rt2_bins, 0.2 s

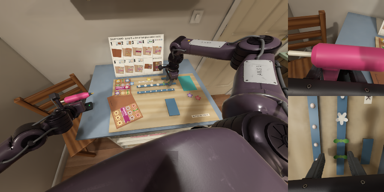R 521 -400 55, 0 0 -100, 98 -19 0, 47. L 528 206 136, 84 -3 -55, -4 -100 0, 47. Base. Head -23 55. Camera 122 -28 599, 53 -22 -82, -38 -92 0

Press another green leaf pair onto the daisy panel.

0 132 117 127 128 127 112 146 128 128 128 128 128 128 148 128 128 128 128 128
